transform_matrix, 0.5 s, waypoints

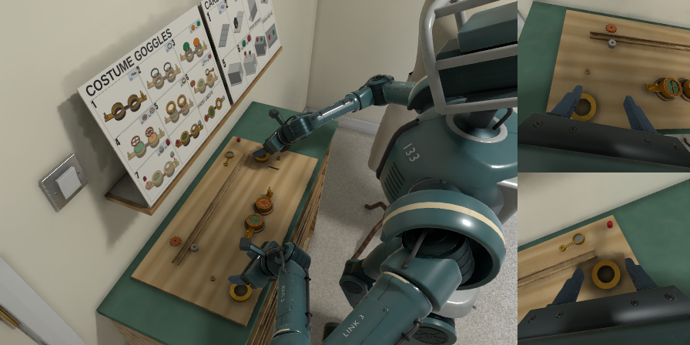R 556 -267 63, 67 -12 -73, -17 -99 1, 75. L 418 205 77, 65 -11 -75, -16 -99 0, 75. Base. Camera 196 625 911, 27 -65 -71, -92 -39 0
right matrix: 0.720 -0.166 0.674 0.556 -0.116 -0.986 -0.120 -0.267 0.685 0.008 -0.729 0.063; gripper: 0.075
left matrix: 0.744 -0.162 0.649 0.418 -0.121 -0.987 -0.108 0.205 0.658 0.002 -0.753 0.077; gripper: 0.075
base: 0.000 0.000 0.000

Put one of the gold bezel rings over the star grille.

right matrix: 0.719 -0.167 0.675 0.556 -0.117 -0.986 -0.119 -0.267 0.686 0.007 -0.728 0.063
left matrix: 0.752 -0.138 0.644 0.410 -0.108 -0.990 -0.086 0.243 0.650 -0.004 -0.760 0.062
